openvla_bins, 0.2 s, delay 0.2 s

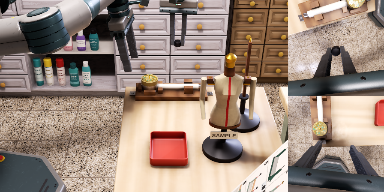R -42 -114 1539, 19 84 51, -20 54 -81, 80. L 122 -197 1703, 1 83 55, -99 -7 13, 24. Camera 924, -2 -83 -55

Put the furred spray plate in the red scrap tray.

141 133 146 127 132 122 160 133 124 133 128 128 128 0
